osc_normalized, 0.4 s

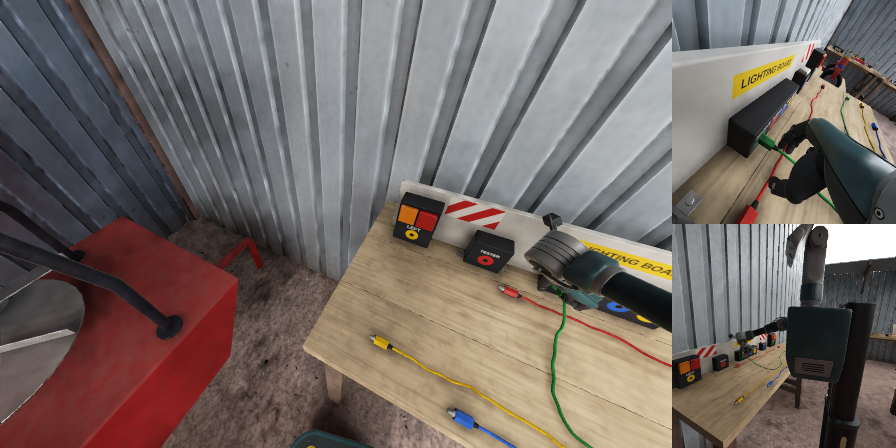R 547 -453 77, 24 -9 -97, -11 -99 7, 43, tips 15 18 124, 24 76 126, 6 76 125, -10 40 64, -21 39 57. Base. Camera 132 13 622, 68 16 -71, 22 -97 0

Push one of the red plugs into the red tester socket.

[-0.015, 0.140, -0.026, -0.230, 0.043, 0.664, 0.09, 0.000, 0.000, 0.000, 0.000, 0.000, 0.000, 0.000, 0.000, 0.000, 0.000, -0.006, 0.005, -0.001, 0.000, 0.011, 0.000, 0.000, 0.000]
